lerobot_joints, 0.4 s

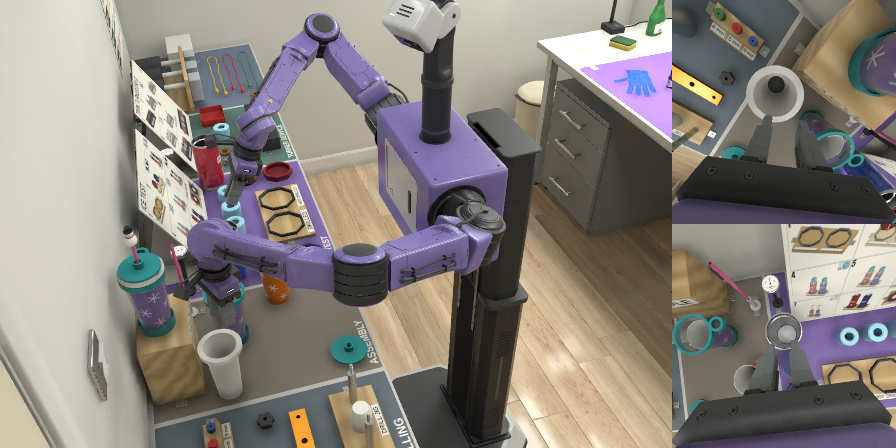R joints 152 56 33 127 72 69 42, 487 -246 1065, 42 -1 -91, 0 -100 1, 20. L joints 107 27 69 84 78 91 50, 570 105 1014, 6 -3 -100, 42 -91 5, 33. Torso joints 786. Base. Camera 547 1139 2019, -18 -77 -62, -96 27 -6
{"right_j1.pos": 151.7, "right_j2.pos": 56.1, "right_j3.pos": 32.5, "right_j4.pos": 127.1, "right_j5.pos": 72.2, "right_j6.pos": 68.7, "right_j7.pos": 41.6, "right_grip.pos": 21, "left_j1.pos": 107.4, "left_j2.pos": 27.3, "left_j3.pos": 69.5, "left_j4.pos": 83.7, "left_j5.pos": 77.8, "left_j6.pos": 91.3, "left_j7.pos": 50.4, "left_grip.pos": 36, "t1.pos": 786.1, "forward.pos": 0.0, "left.pos": 0.0, "turn_left.pos": 0.0}

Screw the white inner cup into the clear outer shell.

{"right_j1.pos": 151.7, "right_j2.pos": 56.2, "right_j3.pos": 32.5, "right_j4.pos": 127.1, "right_j5.pos": 72.2, "right_j6.pos": 68.8, "right_j7.pos": 41.6, "right_grip.pos": 21, "left_j1.pos": 104.4, "left_j2.pos": 25.5, "left_j3.pos": 67.8, "left_j4.pos": 75.0, "left_j5.pos": 78.8, "left_j6.pos": 93.6, "left_j7.pos": 55.1, "left_grip.pos": 36, "t1.pos": 786.1, "forward.pos": 0.1, "left.pos": 0.0, "turn_left.pos": 0.0}
